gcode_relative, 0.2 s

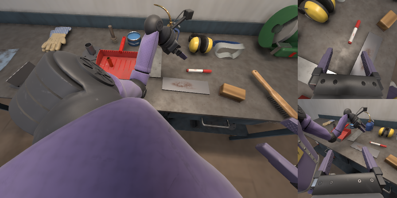R 258 -82 259, 13 98 -12, 99 -13 2, 68. L 439 261 133, 68 -32 -66, -42 -91 0, 68. Camera 75 48 439, 28 35 -89, 77 -64 0

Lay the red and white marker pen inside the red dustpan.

G4 P0
